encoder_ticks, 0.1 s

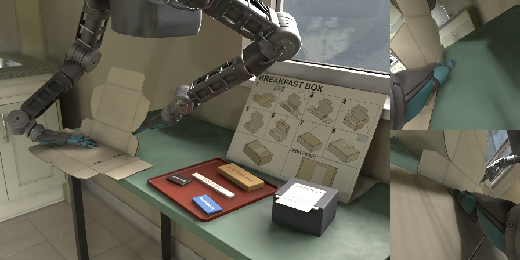R joints 2 36 -37 78 80 -100 -133, 203 -247 750, -31 20 -93, -79 49 37, 31, tips 56 104 75, 27 144 96, 4 155 100, -18 146 97. L joints -66 13 -41 115 -18 -18 -26, -36 -49 815, 4 -8 -100, -49 87 -9, 31, tips 55 -104 75, 26 -145 95, 4 -153 102, -18 -147 96. Torso joints 483. Base. Camera 507 1123 1330, -48 -81 -33, -86 51 0
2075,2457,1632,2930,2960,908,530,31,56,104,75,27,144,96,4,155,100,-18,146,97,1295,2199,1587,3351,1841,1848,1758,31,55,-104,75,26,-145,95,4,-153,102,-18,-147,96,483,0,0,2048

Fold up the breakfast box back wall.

2062,2463,1629,2955,2931,944,549,16,56,104,75,25,136,104,3,152,102,-17,140,102,1283,2175,1558,3364,1610,1812,1995,30,55,-104,75,27,-145,96,4,-154,102,-20,-150,91,482,0,0,2048
